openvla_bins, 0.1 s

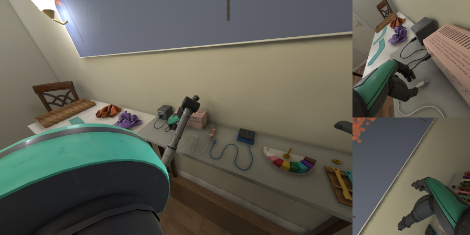R 332 6 193, -8 -66 74, 99 -17 -4, 96, tips 15 -12 123, 21 106 124, 4 106 125, -13 107 122, -28 104 102. L 13 67 703, 16 78 60, 85 20 -49, 21, tips 15 -28 125, 23 -65 125, 6 -65 126, -10 -40 66, -21 -39 60. Base. Head 56 28. Camera 1301, -12 -83 -54

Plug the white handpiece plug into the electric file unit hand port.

128 128 128 128 128 128 255 128 128 128 128 128 128 128 128 128 128 128 128 128 128 128 128 128 129 128 128 128 56 128 128 128 128 128 128 128 128 128 128 128 128 128 128 128 128 128 128 128 128
